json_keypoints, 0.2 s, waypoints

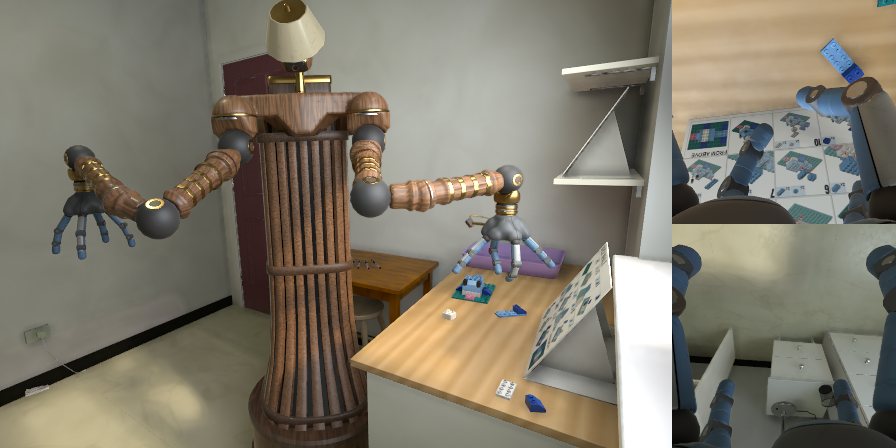R 230 -701 286, 0 0 -100, 98 17 0, 195, tips 0 -110 179, 109 0 179, 0 109 179, -109 0 179. L 453 579 181, 1 0 -100, -100 4 0, 43, tips 0 31 178, 146 0 157, 0 -31 179, -146 0 158. Base. Camera 1487 -11 566, -98 8 -20, 9 100 -4
{"right": {"points": [229.8, -701.3, 405.9, 123.7, -720.0, 286.0, 335.9, -682.7, 285.9], "thumb": [0.0, -109.6, 178.9], "index": [109.4, 0.0, 179.0], "middle": [0.0, 109.4, 179.0], "ring": [-109.4, 0.0, 179.0]}, "left": {"points": [452.5, 578.0, 300.9, 421.6, 579.7, 180.8, 484.5, 577.4, 181.1], "thumb": [0.0, 31.2, 178.4], "index": [145.7, 0.0, 157.5], "middle": [-0.3, -31.4, 178.5], "ring": [-145.8, 0.0, 157.7]}, "base": [0.0, 0.0, 0.000]}

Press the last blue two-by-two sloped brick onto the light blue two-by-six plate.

{"right": {"points": [229.9, -701.4, 405.9, 123.9, -720.0, 285.9, 336.0, -682.6, 285.9]}, "left": {"points": [464.9, 551.2, 313.9, 433.5, 553.1, 193.9, 496.1, 550.0, 193.9], "thumb": [0.0, 31.3, 178.4], "index": [145.4, 0.0, 157.7], "middle": [-0.4, -31.5, 178.5], "ring": [-145.4, 0.0, 158.1]}, "base": [0.1, -0.1, 0.000]}
